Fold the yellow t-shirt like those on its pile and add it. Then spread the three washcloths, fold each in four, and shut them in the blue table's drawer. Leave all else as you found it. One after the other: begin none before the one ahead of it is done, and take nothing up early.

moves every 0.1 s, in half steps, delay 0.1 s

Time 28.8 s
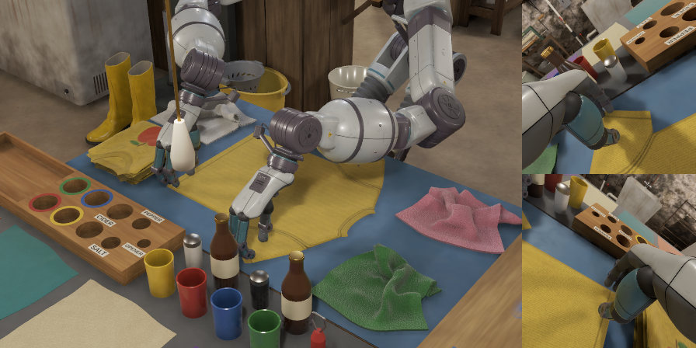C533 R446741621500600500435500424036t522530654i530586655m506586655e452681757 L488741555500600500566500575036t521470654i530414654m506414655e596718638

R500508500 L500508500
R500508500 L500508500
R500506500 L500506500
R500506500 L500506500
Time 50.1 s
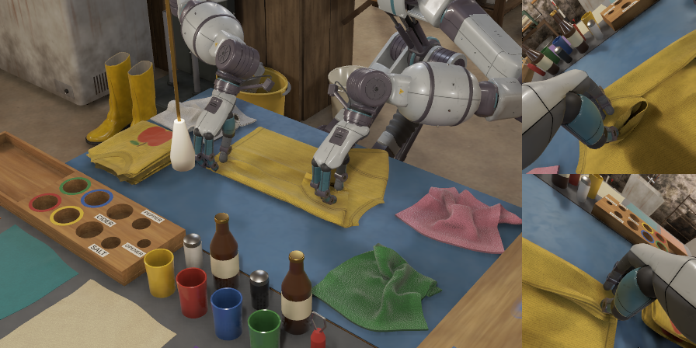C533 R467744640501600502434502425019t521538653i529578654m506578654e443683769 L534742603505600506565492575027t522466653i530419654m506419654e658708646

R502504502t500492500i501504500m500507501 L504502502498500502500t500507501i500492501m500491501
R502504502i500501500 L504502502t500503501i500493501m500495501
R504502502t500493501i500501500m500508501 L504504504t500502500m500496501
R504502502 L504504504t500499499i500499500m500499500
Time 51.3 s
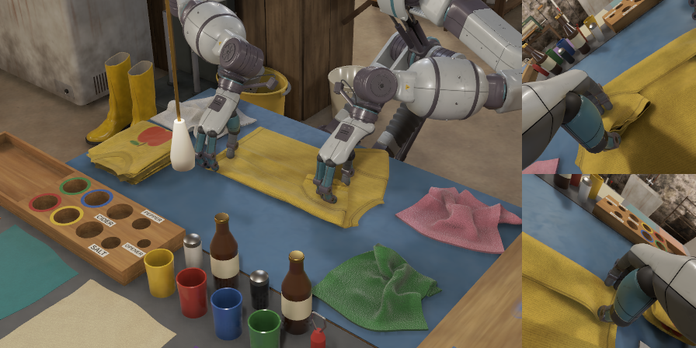C533 R469744642500600501434501425044t521525653i530589655m506591654e442683770 L536742606502600503565496576053t521478654i530405655m506405655e664702648

R502504502t500493500i500503500m500507501 L504504504t500502500i500497500m500496500
R502504504 L504504504t500505500i500495500m500493500
R502504504t500491500i500504500m500508501 L504504504500500500500t500503500m500495501
R502504502t500491500 L504504504t500505500i500494500m500493501
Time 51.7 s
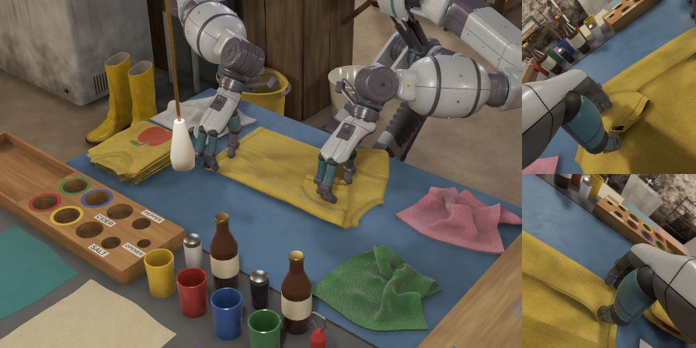C533 R469744643500600501434501425048t521524653i530592655m506594654e442683770 L537742607502600503565496576063t521482653i530400655m506399654e666701648

R502504502t501489500i500503500m499509501 Lt500503500i500496500m500496501
R504504502t501488501i500502500 L504504502t500505500i500494500m500493500
R502504502t501488501i500503500 L504504504t500503500m500495500
R502502504m500498500 L504504504t500505500i501494499m500492500
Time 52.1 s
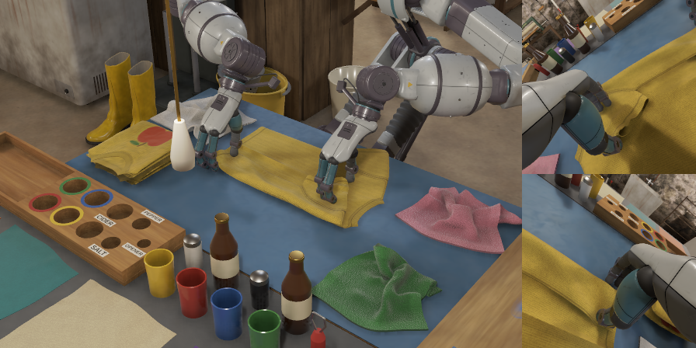C533 R470744644501600501434501425063t522515653i530595655m505602655e442683770 L538742608502600502565497576073t521487653i530394655m506394654e667699649

R502502504t500494500i500504500 L504504504500500500500m500495500
R502504502t499497500 L504504504t500505500i500494499m500493500
R502504502t499497499i500504500m500501499 L504502502i500496500
R502502502t499499499 L504502502t500505500i500495500m500493500
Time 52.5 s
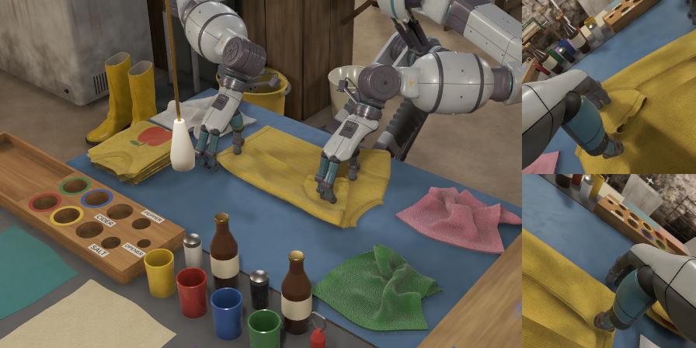C533 R471744644501600501434501425069t522510654i530599655m505600655e441684771 L539742609502600502565498576082t521491653i530389654m506389654e668697649

R502502502 L502504502
Rt499501500 Li500500501
Lm500498501
Rt500502500 Li499502501m500499501
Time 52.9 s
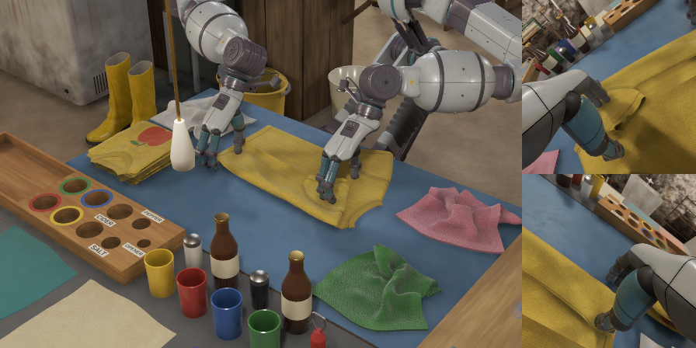C533 R471744645501600501434501425070t521510653i530601655m505601654e441684771 L539742609502600502565498576091t521496653i530385654m506384654e669695649

Rt500503500 Li499502500m500500501
Li500502500m500501501
Rt500504501 Li500502500
R496504496 L500502498m500502501
R490504492t499504501 L496504496m500502500
R486504486 L492504492
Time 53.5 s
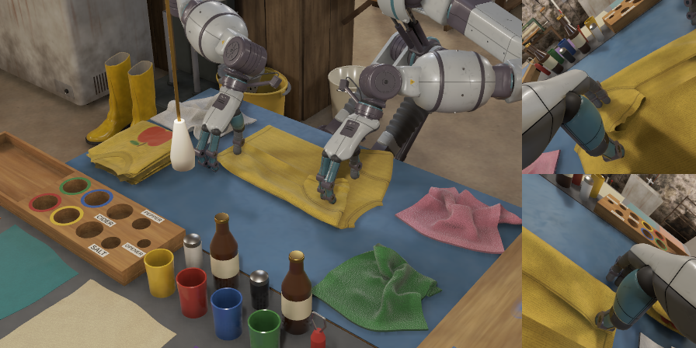C533 R471744645501600501434502425068t522513654i530601655m505601654e441684771 L539742609502600502565498576089t521496653i530388655m506385655e669696649

R484504484 L492504490m500502500
R484504484t500503500 L492504490
R484504486 L492504490
R486504486 L490504490i500499500
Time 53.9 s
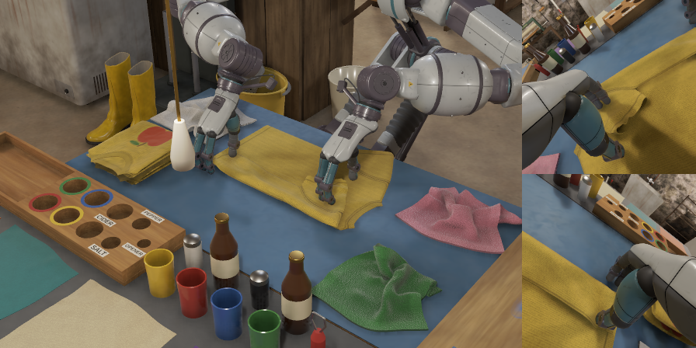C533 R468744641501600502434502425066t521514654i530601655m505601654e442684769 L537742607502600502565498576087t521496653i530389655m506389655e666700648

R486504484t501503499 L490504490m500498500
R484504484 L490504490i500499499
R484506484 L492504490
R484504486t500501500 L492504492m500498500
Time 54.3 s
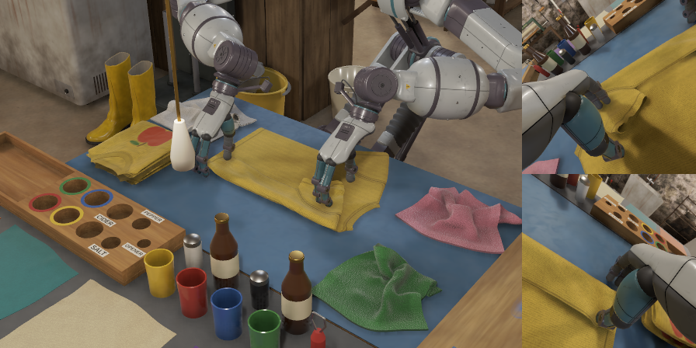C533 R465744638501600502434502425065t521516653i530601655m505601654e444685767 L536742605502600502565497576087t521496653i530388654m506389654e664704648

R486504486 L492504492m500497500
R484504486t500501500 L490504490
R486504484t500501500 L490504490i500500501
R486504484t500501500 L490502490
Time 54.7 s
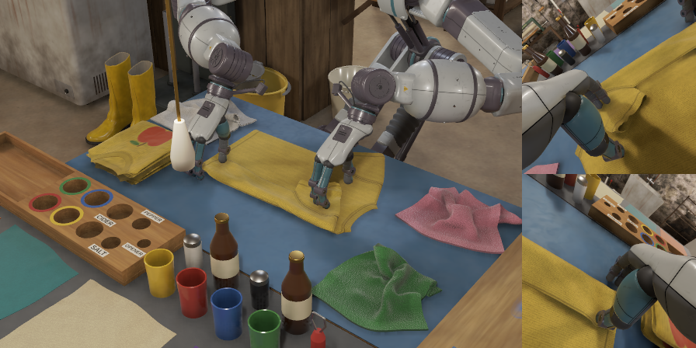C533 R462744635501600502434502425065t521516653i530601655m505601654e445685766 L534742604502600502565497576088t521496653i530388654m506388654e661707647

R486504484t500501500 L492504490
R484504486 L492504490m500498501
R484504486t501501500 L492504490
R486504488 L492504492m500498501
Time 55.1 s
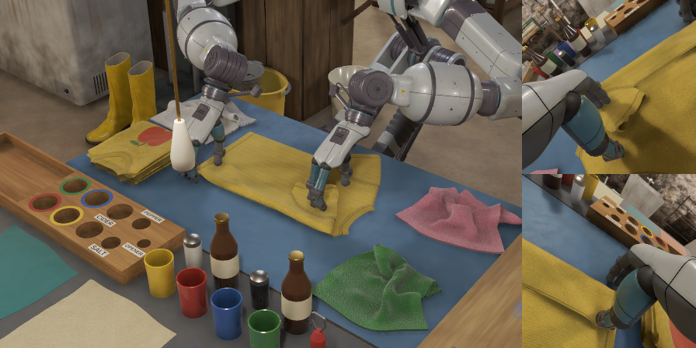C533 R459744632501600502434502425066t521515653i530601655m505601654e446685764 L532742602502600502565497576088t521496653i530388655m506388654e659709647

hold
hold
R500504498t500501500
Li501501499
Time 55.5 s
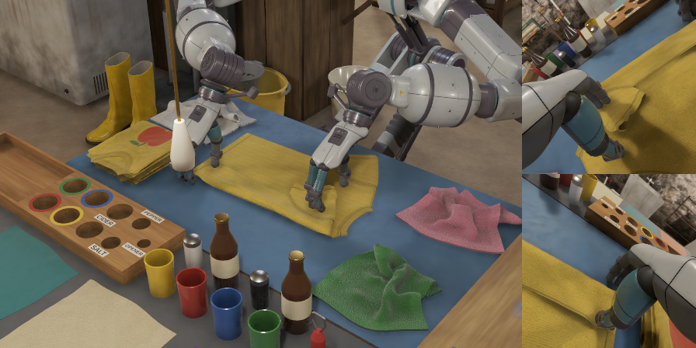C533 R458744631501600501434502425066t522514653i530601655m505601654e447685763 L532742601502600502565498576088t521496653i530388655m506388655e658709647

R500500498i500499500m500499500 L500500498t500499500i500501500m500501500
R500492502498500502500t500502500 L502492500500500500500t501496500i500501500
R502482504t500503500i500498500m500498500 L504484504t501500500i500502500
R506470508t500505500i500497500m500499500 L506472508500500502500t500498500i500503500m500503500
R508468512498500500500t500501500i500499500 L508470512t500494500i500504500
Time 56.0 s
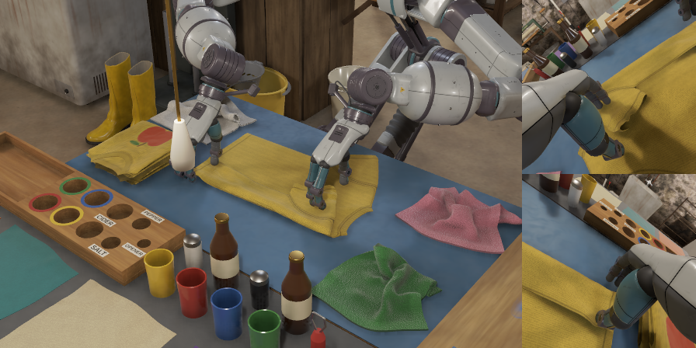C533 R458741632500600501434500425062t522517653i530599655m505600654e446684764 L532739602501600501565498576084t521494653i530390655m506389655e659707647

R508474514e490482514 L510476514498500502500t500501500i500501500m500501500
R510482516498500500500t500507500i500495500m500497500 L512482514t500498500i500504500m500503500
R514484516t499500500i500499500m500499500 L514484516t500501500i500501500m500501500
R516488520t499503500i500496500m500497500 L516486520t500492500i500505500m500503500
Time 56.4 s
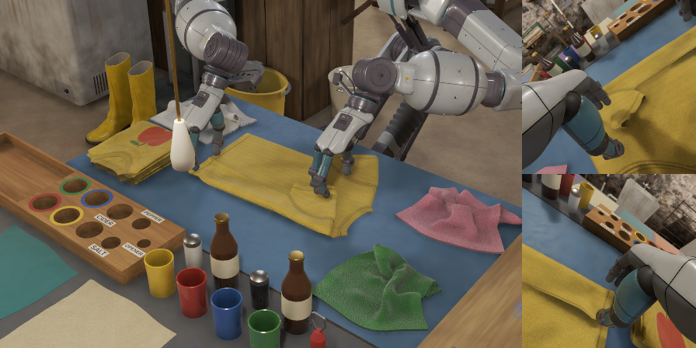C533 R460736635500600499434499425056t522521653i530596655m505598654e443681767 L535734605500600500565500576079t521492654i530394655m506392655e663702647

R516488522t500501500m501500500 L518488522t500501500i500501500m500501500
R518488522t500509499i500494499m500498500 L517490524t500498500i500504500m500504500
R519490524t500501500i500498500 L519490524t500497500i500505500m500505500
R519492526t500502500i500497500m500496500 L521492524t500493500m500505500e534412507
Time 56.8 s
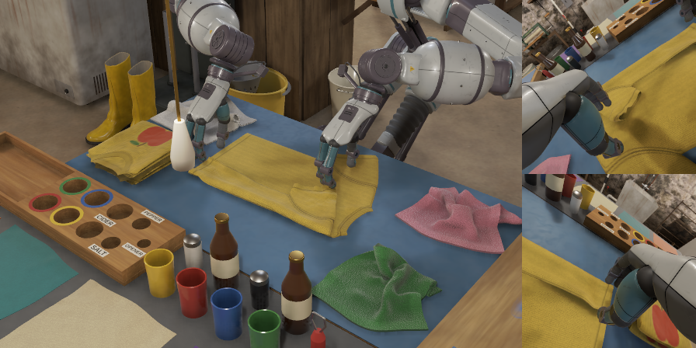C533 R464734640500600499434499425049t521525653i530592654m506597654e441681771 L539732610500600500565500576072t521489654i530398655m506396655e669693649

R519492528m500496501 L519492526t500497500i500505500m500505500e534366507
R521492528t500503500i500497500m500496500e494496510 L519492530t500497500i500505500m500505500e524342511
R521494528m500495500e492492514 L521492530t500497500i500505500m500505500e518356518
R521496528t500505500i500497500m500498500e492492512 L519498532t500494500i500505500m500506500
